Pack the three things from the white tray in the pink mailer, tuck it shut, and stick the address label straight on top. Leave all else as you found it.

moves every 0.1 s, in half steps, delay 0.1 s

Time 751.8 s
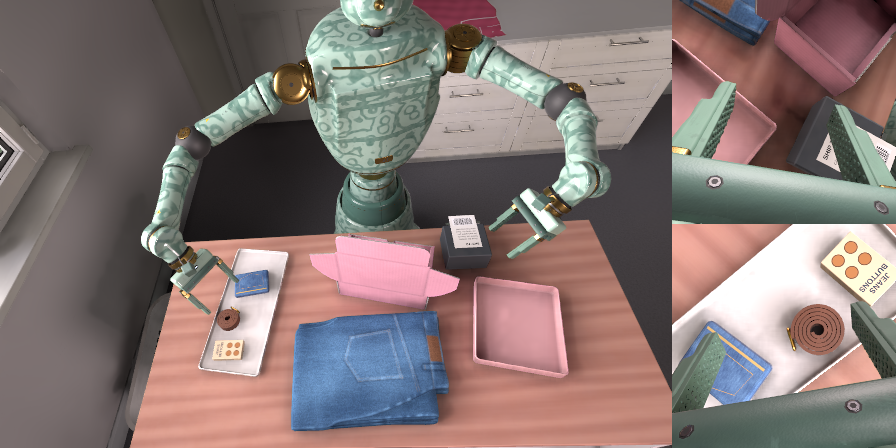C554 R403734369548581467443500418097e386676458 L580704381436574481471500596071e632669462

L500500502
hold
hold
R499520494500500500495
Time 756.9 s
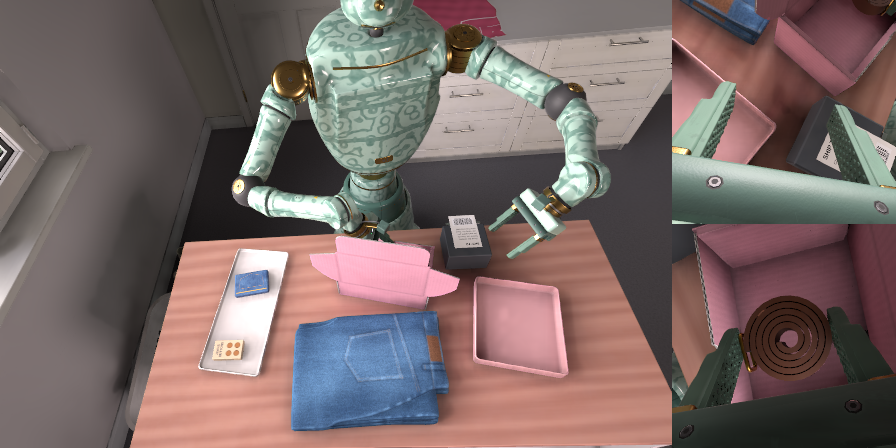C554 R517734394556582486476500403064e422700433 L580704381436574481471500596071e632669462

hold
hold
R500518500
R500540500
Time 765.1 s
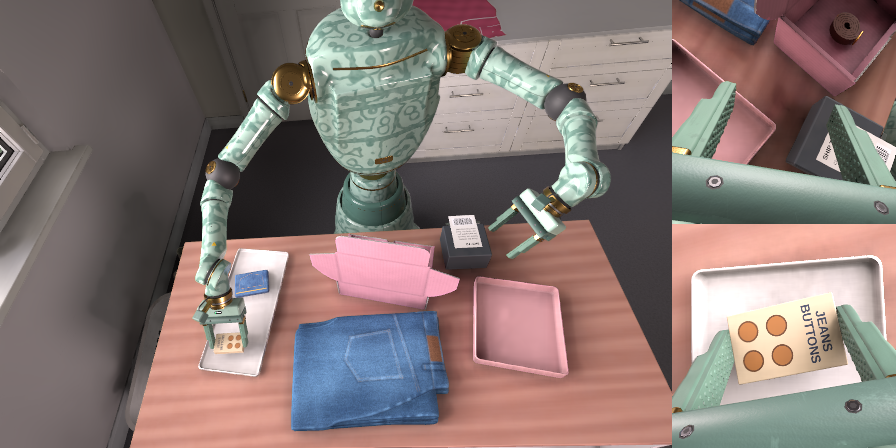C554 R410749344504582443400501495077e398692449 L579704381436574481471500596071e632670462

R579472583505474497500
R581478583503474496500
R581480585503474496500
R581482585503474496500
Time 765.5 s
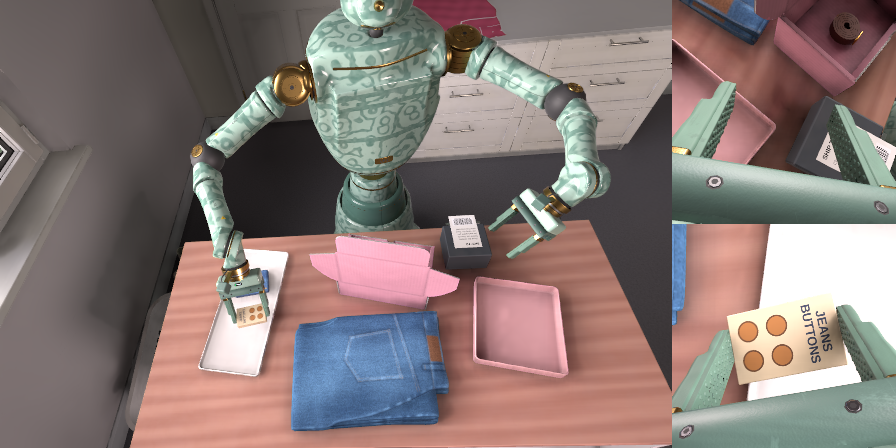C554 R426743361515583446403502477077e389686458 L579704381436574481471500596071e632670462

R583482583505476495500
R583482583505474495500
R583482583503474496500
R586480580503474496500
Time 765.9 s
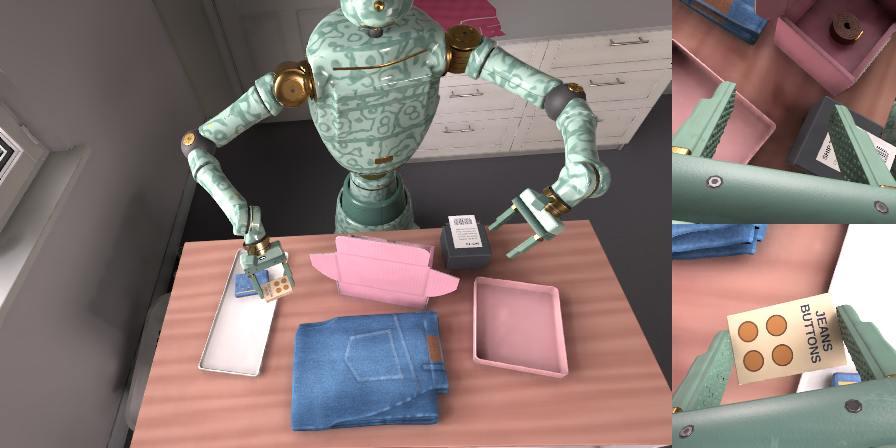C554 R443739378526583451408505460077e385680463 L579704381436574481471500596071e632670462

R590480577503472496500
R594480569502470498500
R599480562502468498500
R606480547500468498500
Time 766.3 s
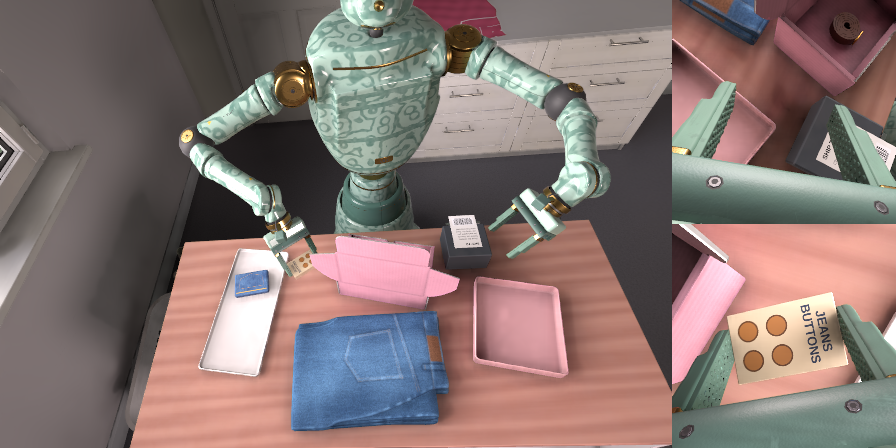C554 R460736392535583457417507445077e386681463 L579704381436574481471500596071e632670462

R611480529498468498500
R612484511496466497500
R612488499496466499500
R612494489496466501500
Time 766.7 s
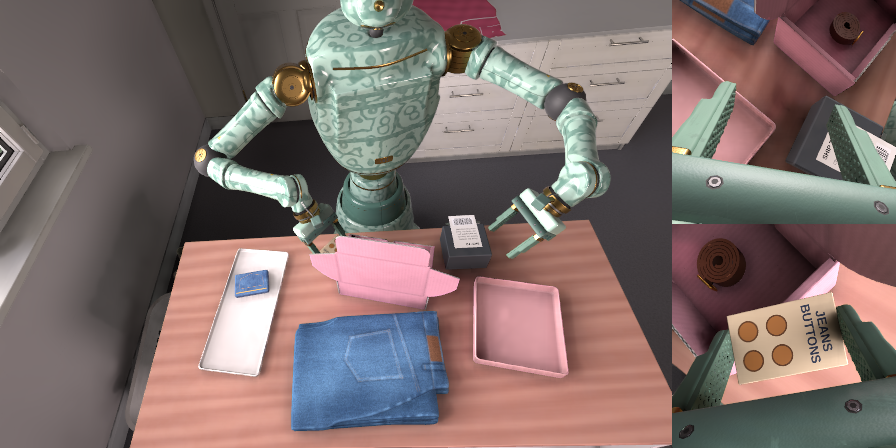C554 R486732398546582467435506425077e399695450 L579704381436574481471500596071e632670462

R613498483496468501500
R609502478496468499500
R608506474496468499500
R606508472496468499500
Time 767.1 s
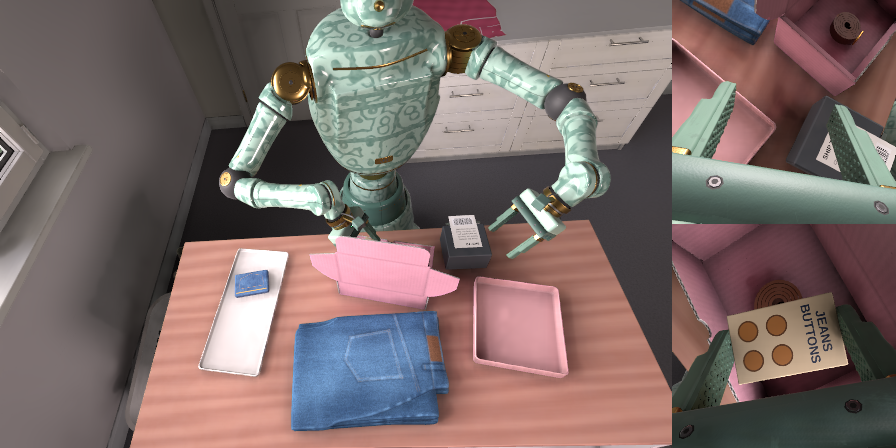C554 R507732395551582475452504412077e414700439 L580704381436574481471500596071e632670462

R602508473496470501500
R583508476496476501500
R562506482498482500500
R532504489
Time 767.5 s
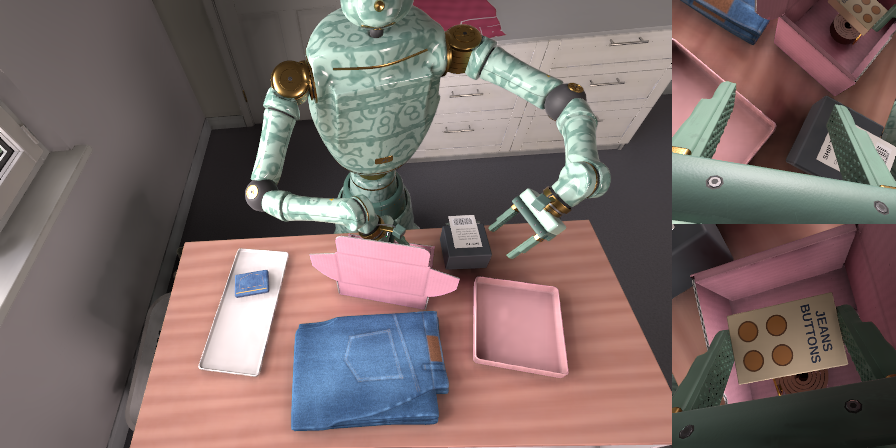C554 R529734389555582485474500403077e436701427 L580704381436574481471500596071e632670462

hold
hold
hold
R500498500498500500500
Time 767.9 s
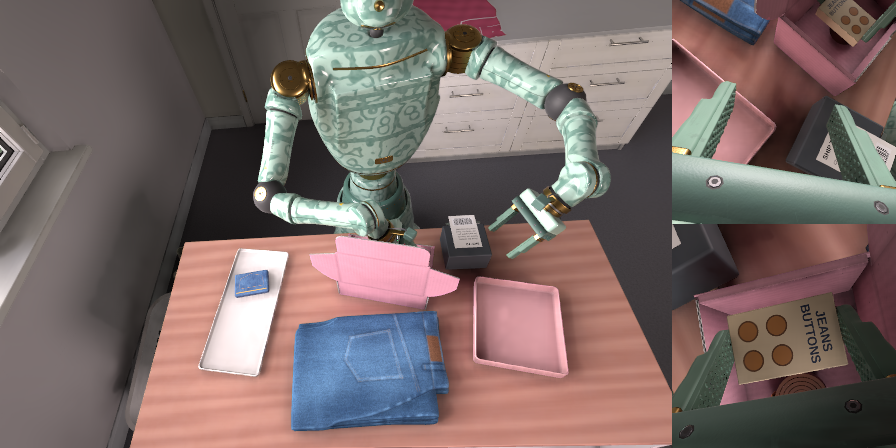C554 R532734388555582487476500403077e437701427 L579704381436574481471500596071e632670462

hold
R498510502
R498528502
R498550502
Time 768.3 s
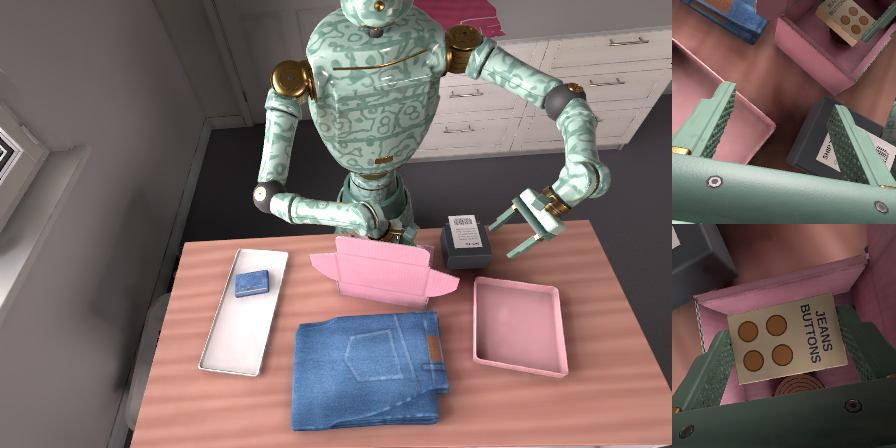C554 R532735388556582486476500403077e437701427 L580704381436574481471500596071e632670462

R500570502
R500578502
R500572502
R500556502
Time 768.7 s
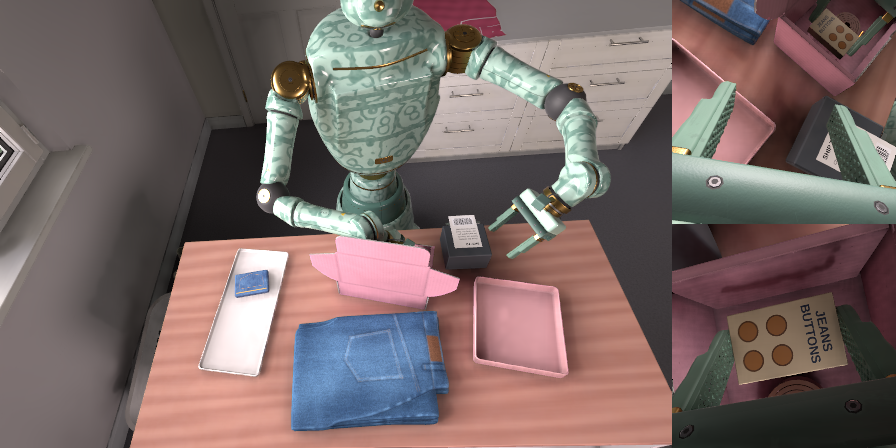C554 R532748388555582486476500403077e438707431 L579704381436574481471500596071e632670462

R498540502
R500524502
R500512502
R500504500500500500512
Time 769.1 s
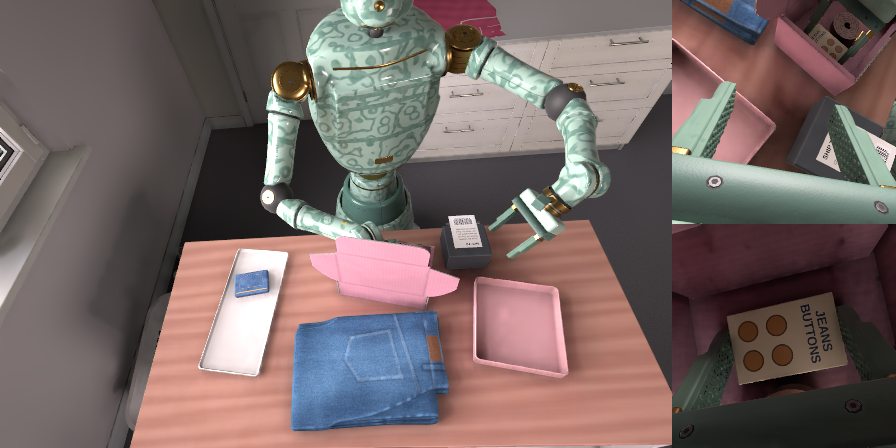C554 R532758388556582486476500403077e439710434 L579704381436574481471500596071e632670462

hold
R500498500
hold
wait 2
R493472503
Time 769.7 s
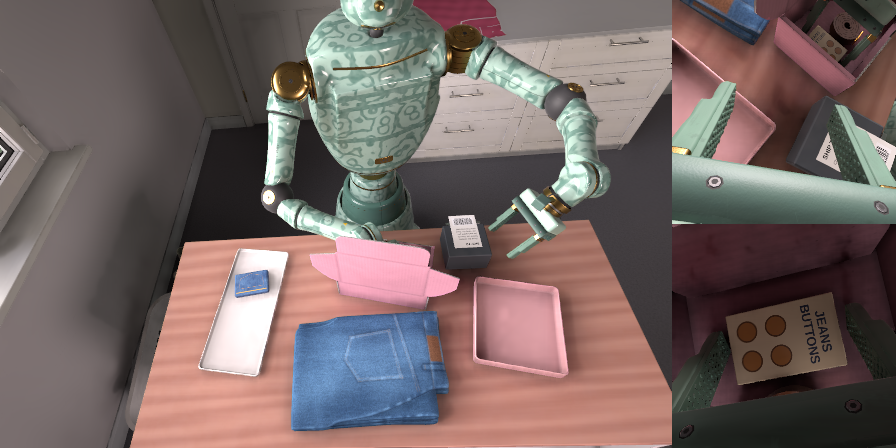C554 R532759388556582486476500403089e439710434 L580704381436574481471500596071e632670462

R487444506498502500500e479486494
R468424511496502501500e458480497
R448418517494504501500
R429420522492504501500
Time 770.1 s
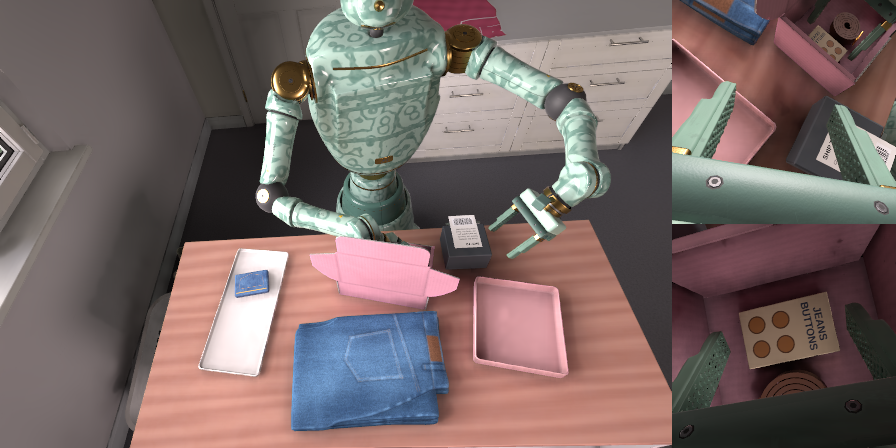C554 R527747389555582484475498403089e431706433 L580704381436574481471500596071e632670462

R418430526491502503500
R410444529491500503500
R405454530494498501503
R399468533498496502500
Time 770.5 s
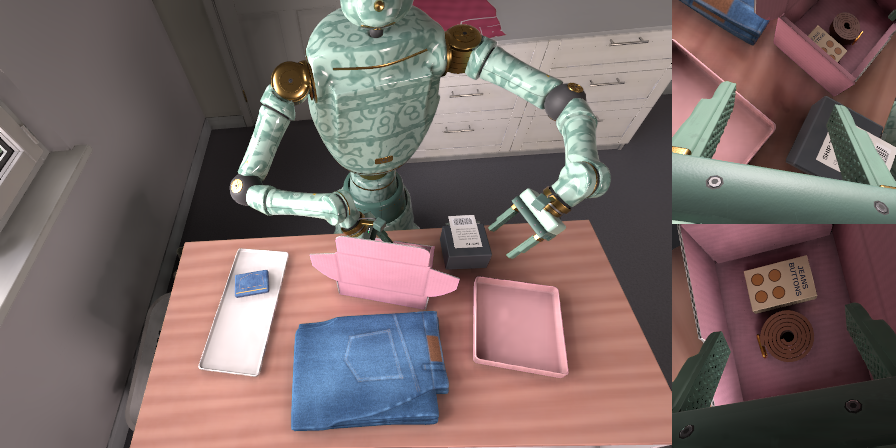C554 R512734394554581478473491404089e417700436 L579704381436574481471500596071e632670462

R397480533500494502500
R393490532502490500500
R392496528504488501504
R390502524504486501500
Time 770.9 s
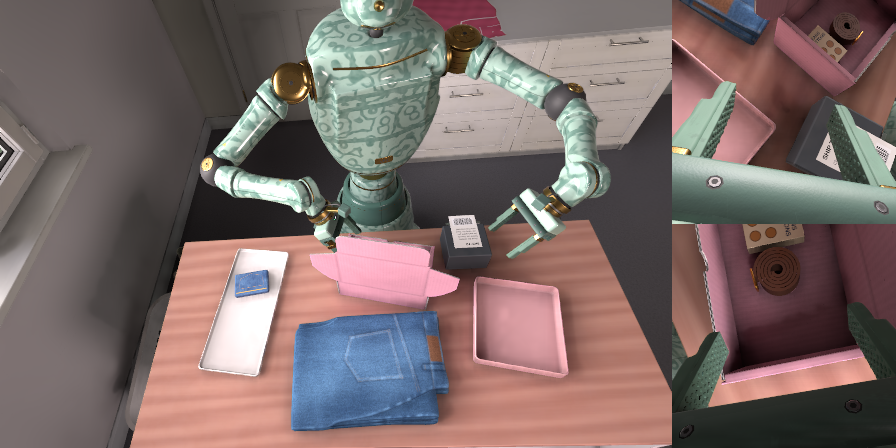C554 R490729401554581479477490403092e397690448 L579704381436574481471500596071e632670462

R391506520504486501503
R391508510504486499500
R391510499504486499503
R390510489504486501500
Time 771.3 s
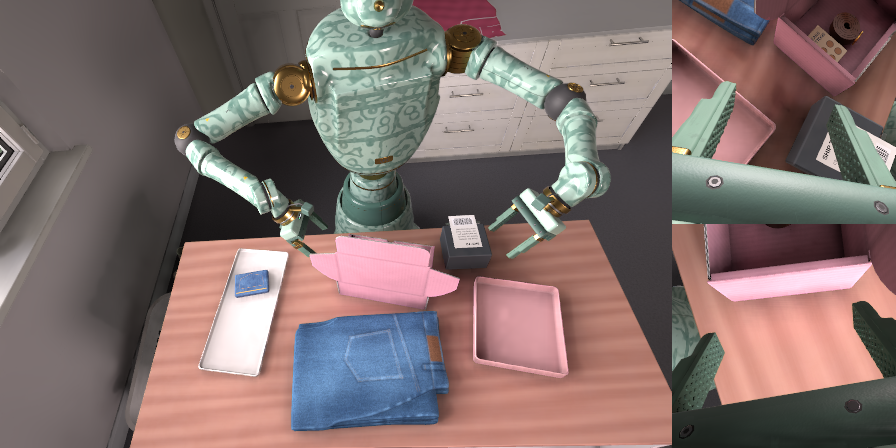C554 R467730405556582487487493401099e384673461 L579704381436574481471500596071e632670462

R393512484506484501500
R394512478504484499500
R395512474504486499504
R396514468504486501500
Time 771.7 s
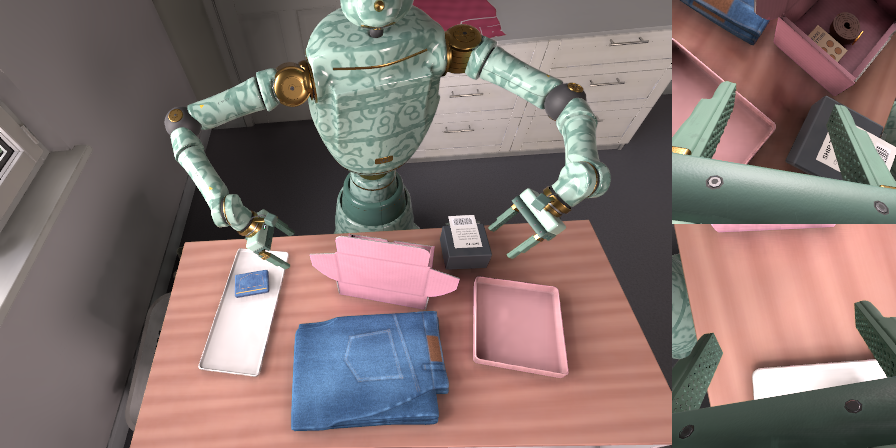C554 R444733401557582495497496400102e381665465 L580704381436574481471500596071e632670462

R399516464504484501500
R401520463502484500500
R407524464502486502500
R431532474502490502500
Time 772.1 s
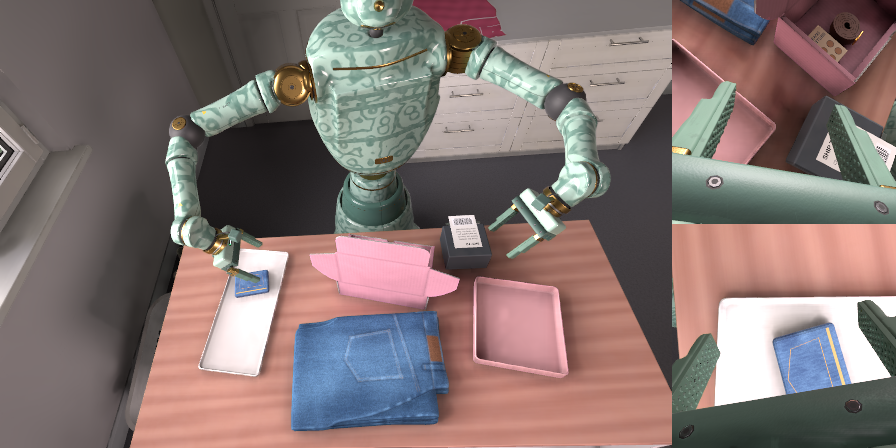C554 R419737393558582504509499400106e385674460 L579704381436574481471500596071e632670462

R460538483502492502500
R483526491
R494510497
hold
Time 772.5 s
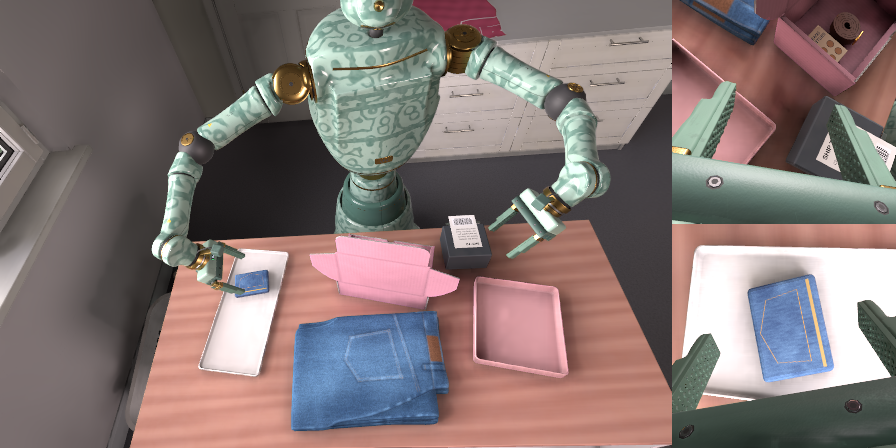C554 R411742390557582508514500401106e388678455 L579704381436574481471500596071e632670462

R500500502500500500500
hold
R502500500
hold
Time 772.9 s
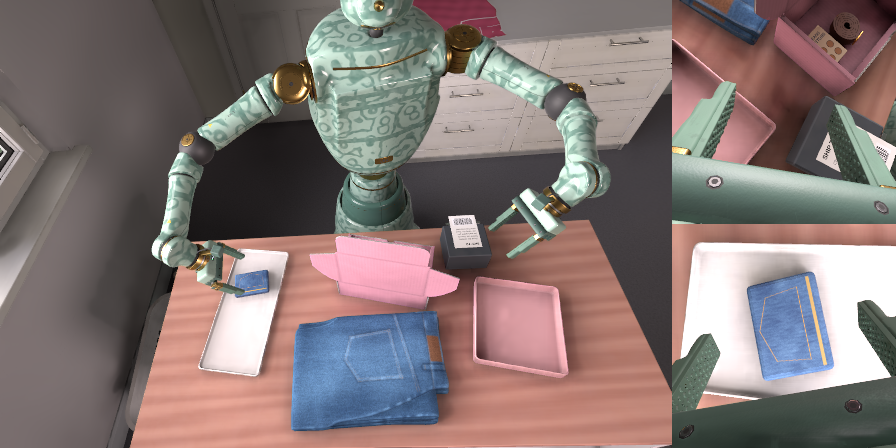C554 R411743390557582508514500401106e388679455 L579704381436574481471500596071e632670462

hold
R510520504500500500489
R517542507500500500483
R519552507
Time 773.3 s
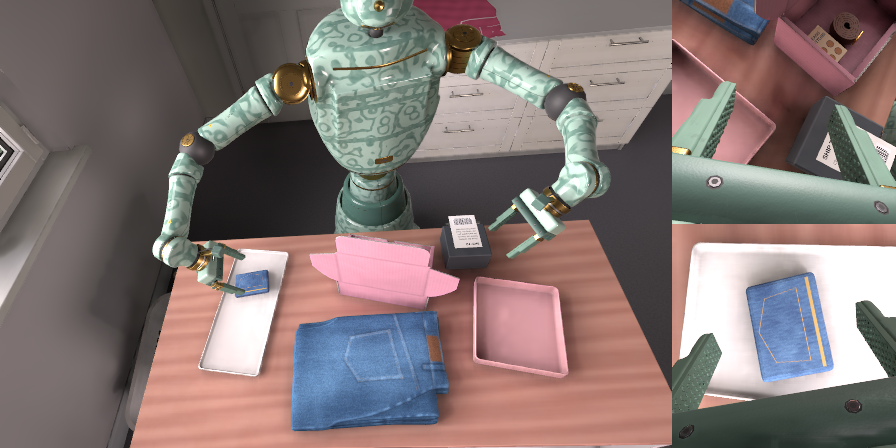C554 R413746390557582508514500401089e389681455 L579704381436574481471500596071e632670462

R515552505
R510548504
R502538502
R500522502
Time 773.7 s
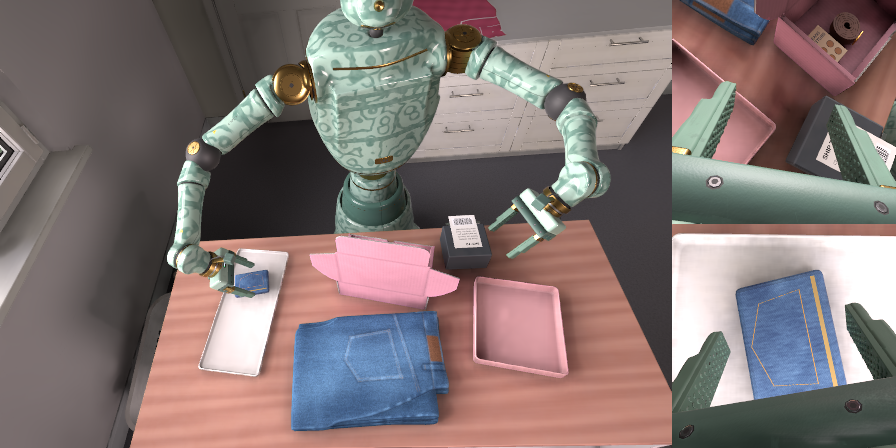C554 R415756391557582508514500401089e392686454 L579704381436574481471500596071e632670462

R500510502
hold
hold
R500498500500498500466
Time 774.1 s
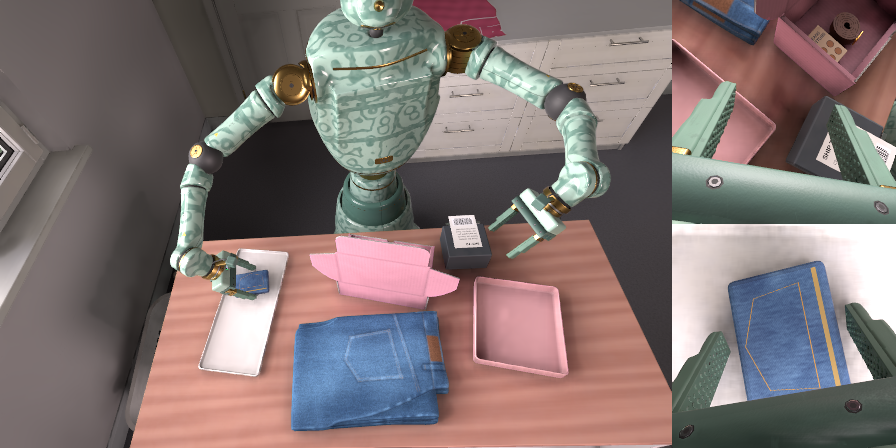C554 R415758391557582508514500401089e392686454 L579704381436574481471500596071e632670462

hold
hold
hold
hold
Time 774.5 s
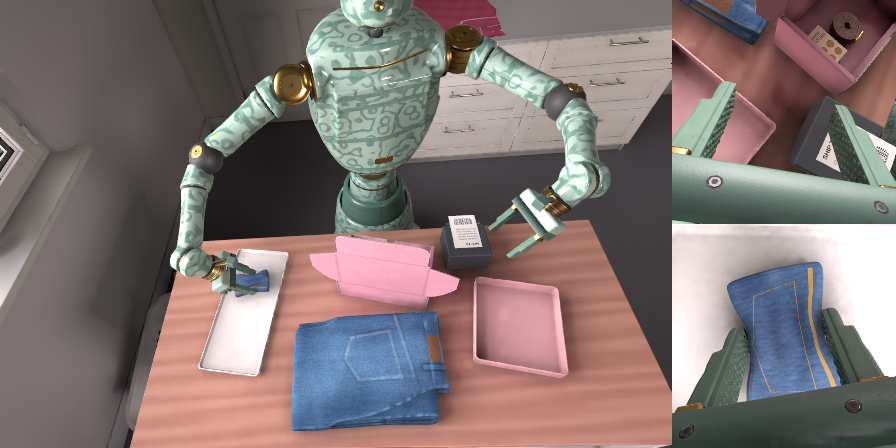C554 R415758391557582509515500401056e392686453 L579704381436574481471500596071e632670462

hold
R508474503500502500497
R519448505500504500496
R545434512498506500500
R574436517496510497497
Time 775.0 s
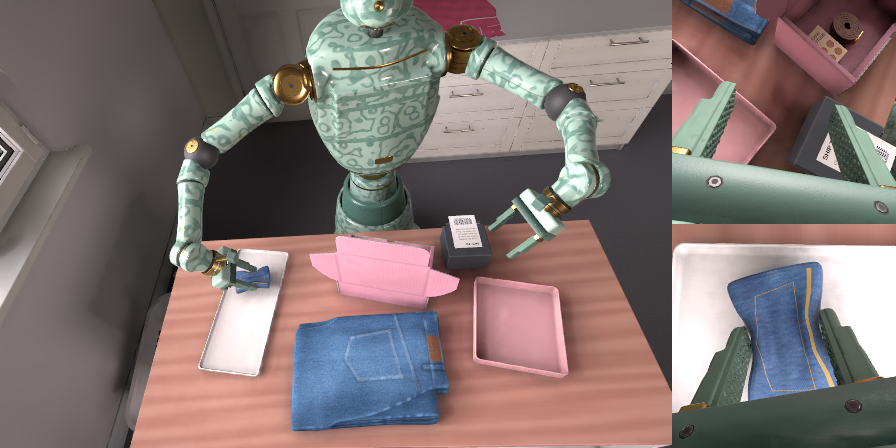C554 R420750392557582506512499401053e388681457 L579704381436574481471500596071e632670462

R594446520496512497500
R602456522496514497497
R606464522496514497500
R608466523497514495497
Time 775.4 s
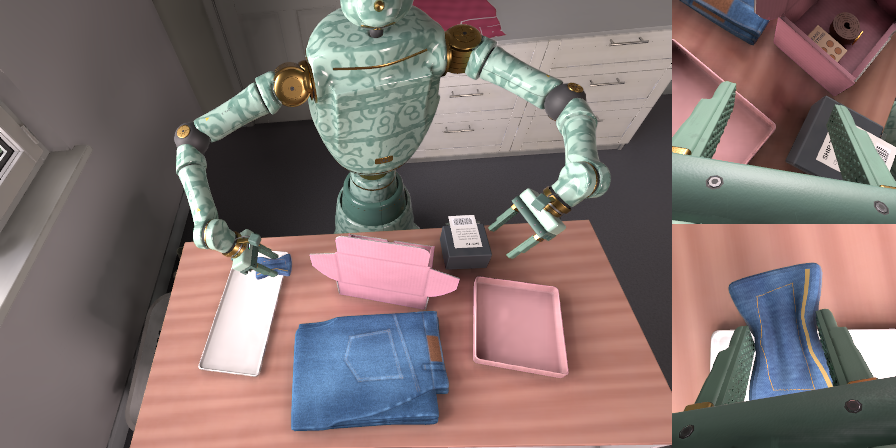C554 R438741396558582499504497400048e385676462 L579704381436574481471500596071e632670462

R608468523497514495500
R606470520496514497497
R607472516496512497500
R607476513498512498500
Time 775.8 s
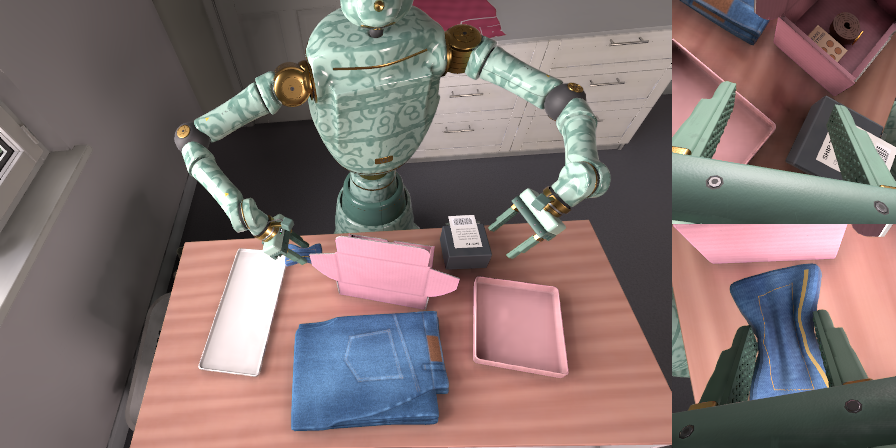C554 R464734400559580491493494400044e386678461 L579704381436574481471500596071e632670462

R609482505500512498500
R610486499502512500500
R609492490502510500497
R610496485504508501496
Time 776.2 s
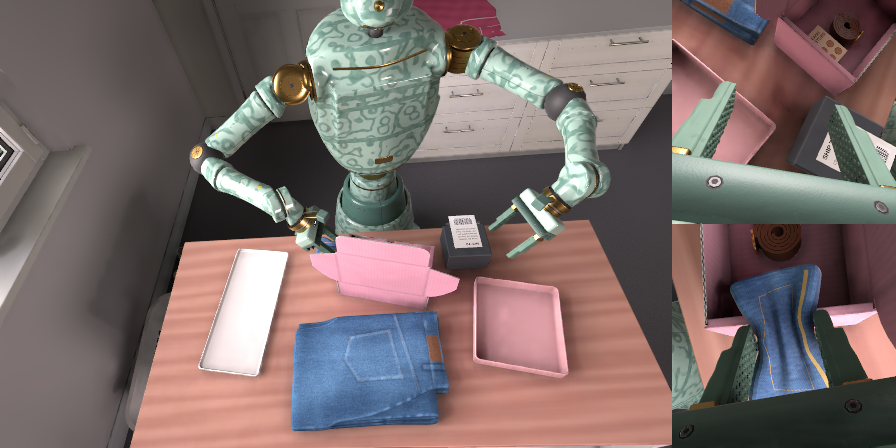C554 R487731400558580487485495401042e396691450 L579704381436574481471500596071e632670462

R607502478504508501500
R606506476504508501500
R606510474504508501500
R604510473504508501500
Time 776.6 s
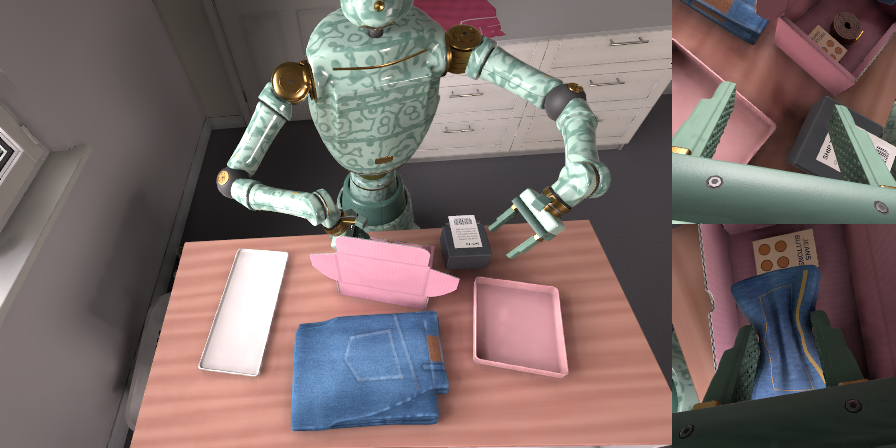C554 R510732395557581486479498402041e416700436 L579704381436574481471500596071e632670462

R585510478504506501500
R562508482504504501500
R532504489
hold
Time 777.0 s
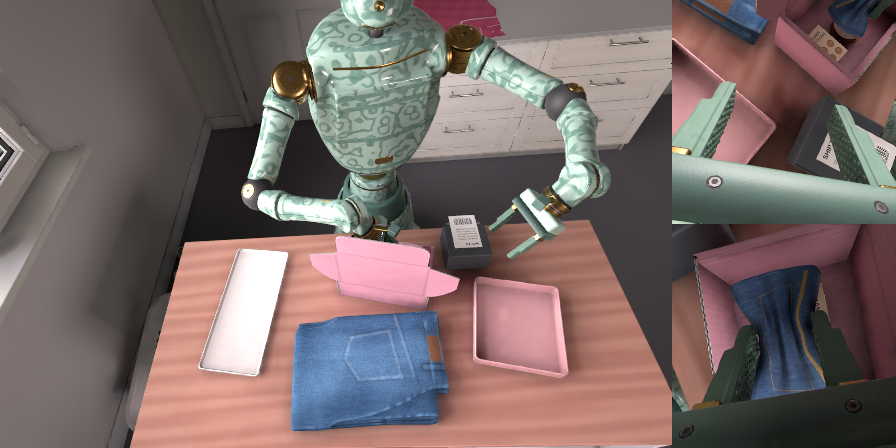C554 R524734391556582487476501403041e428702430 L580704381436574481471500596071e632670462

hold
hold
hold
hold
R500522502
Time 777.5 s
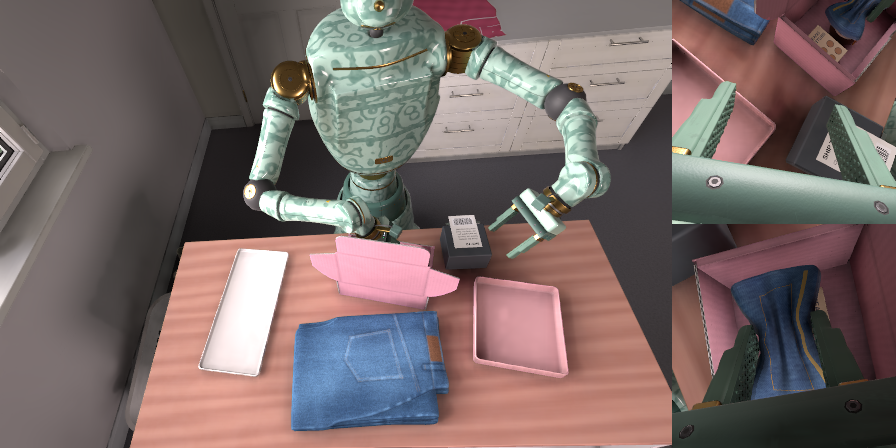C554 R524734391556582487476500403041e430702430 L580704381436574481471500596071e632670462

R500548502
R500568502
R500572502
R500562502
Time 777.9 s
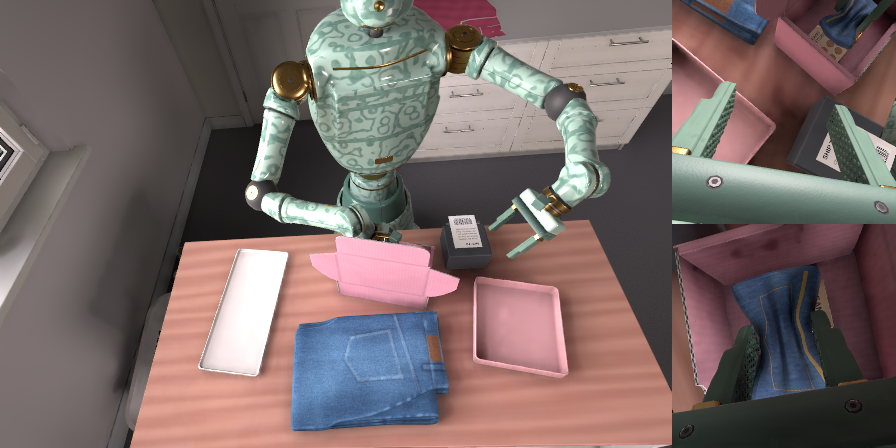C554 R524743391556582487476500403041e430705433 L579704381436574481471500596071e632670462

R500542502
R500520502
R500508502500500500530
hold
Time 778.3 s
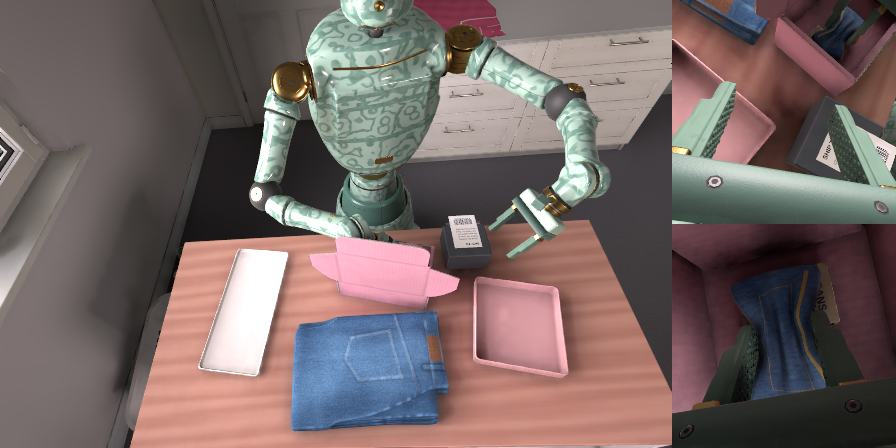C554 R524753391556582487476500403041e431709435 L579704381436574481471500596071e632670462

hold
hold
hold
hold
R500472500
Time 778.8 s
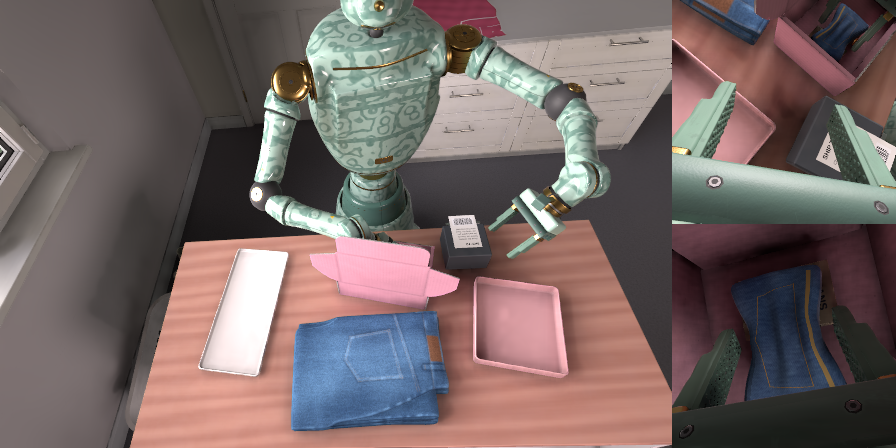C554 R524753391556582487476501403071e431709435 L579704381436574481471500596071e632670462

R498440500498500500500
R496410499
R492394501498498500497e486462475
R487386502496496497497
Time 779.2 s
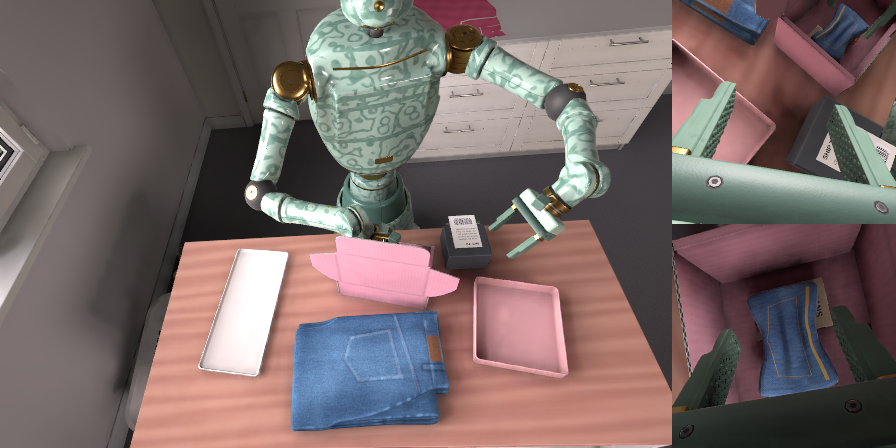C554 R524739391556582486476499403070e429705432 L579704381436574481471500596071e632670462

R483386503494496497482
R479386506494496497500
R474386510497494495481
R470388509497494495500
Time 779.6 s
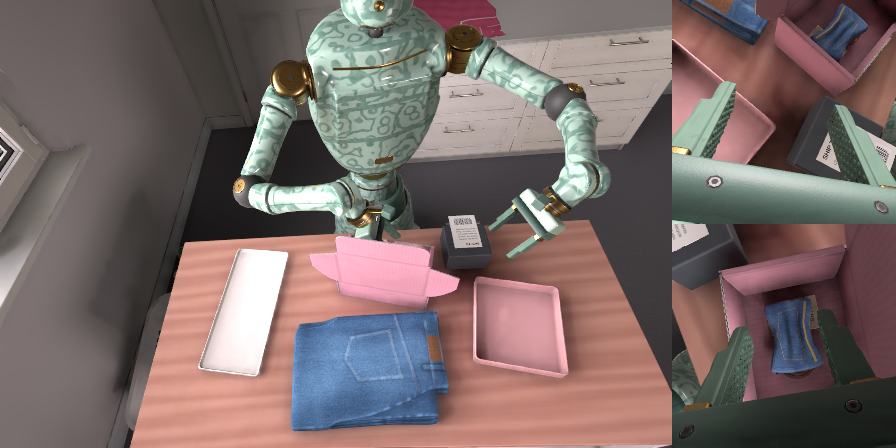C554 R519712392559580485480496402031e423692427 L579704381436574481471500596071e632670462

R465392504497492495480
R459396491499490494500
R453400478501490492495
R448408461502488490500e482460497
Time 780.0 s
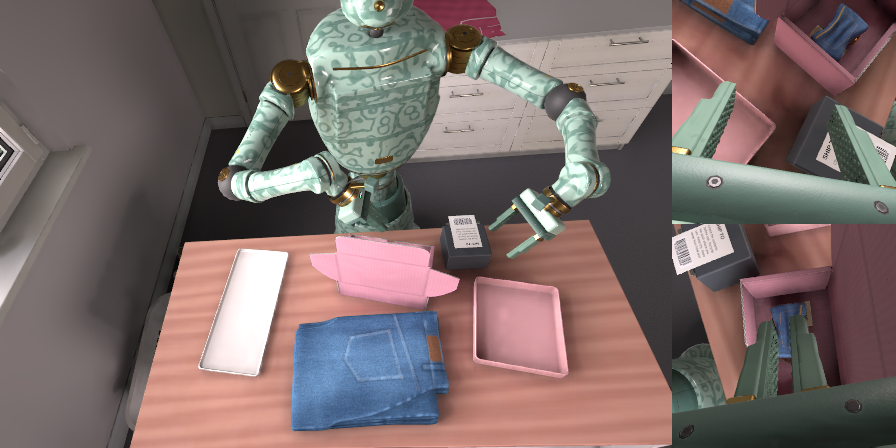C554 R512693391562577487485495401002e419684425 L579704381436574481471500596071e632670462

R444418448504486489500
R440434437504486490500
R439448431504486490500
R448464438503490492500
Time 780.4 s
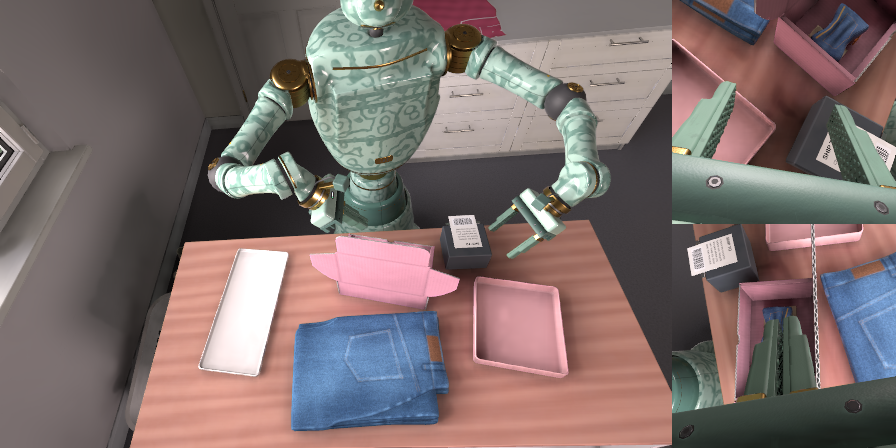C554 R499677379568573495494498400002e416675424 L579704381436574481471500596071e632670462

R462478451503492494500
R480490472
hold
R500500502
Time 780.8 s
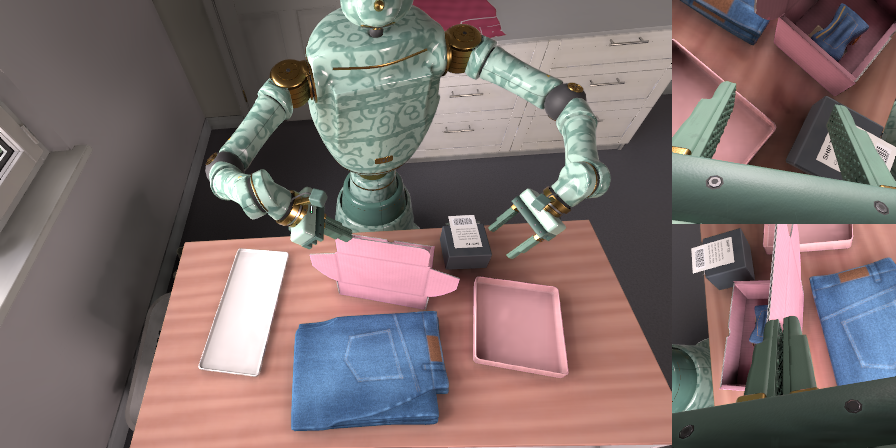C554 R492673370571571500499501400002e417669422 L579704381436574481471500596071e632670462

R500500502
hold
hold
B501503499
B503511495
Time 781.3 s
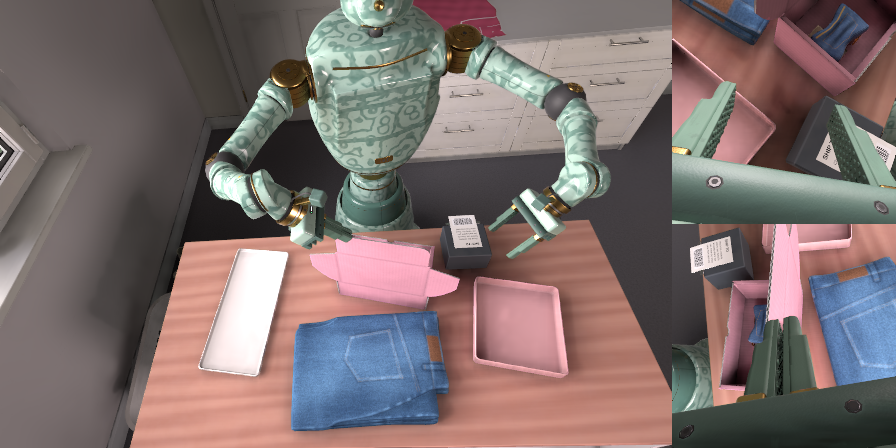C554 R492673370571571499499500400002e417669423 L579704381436574481471500596071e632670462

B506523488
B509535482
B512545478
B515553475
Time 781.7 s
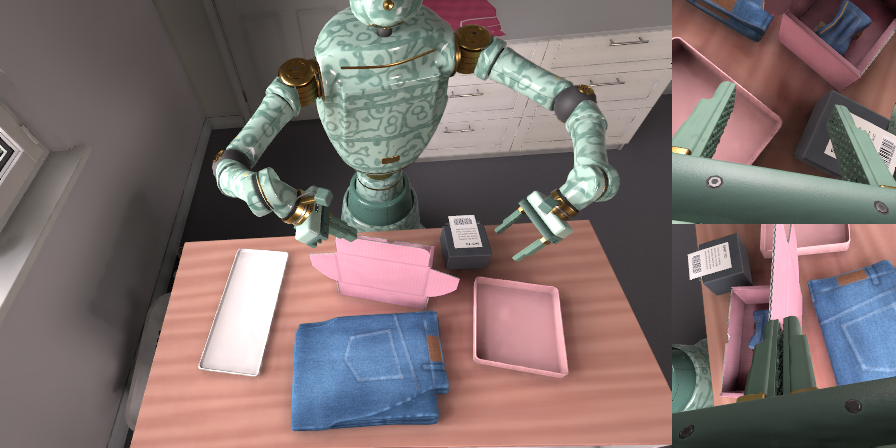C554 R498673371571571497495500400002e427669426 L585704378435574483475500597071e643670456

B517559471
B518562469
B518563468
B518562470
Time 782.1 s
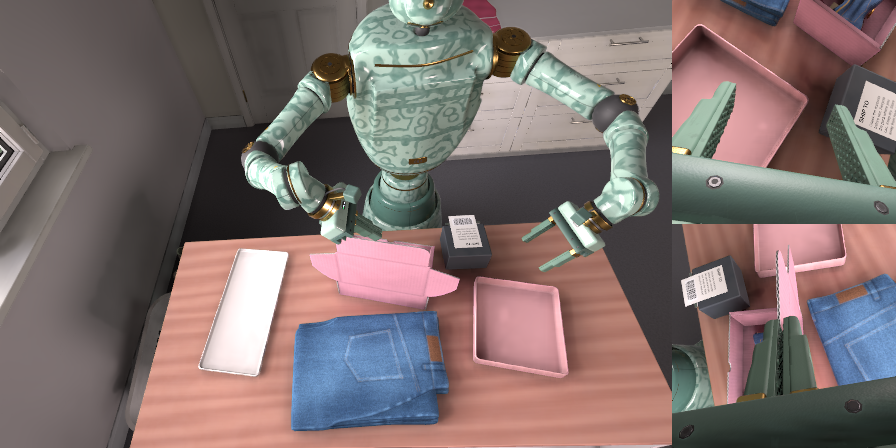C554 R510673370570571491487500401002e440669430 L597704371434574488482500598071e659670445

B516557472
B514550475
B511542479
B509532485
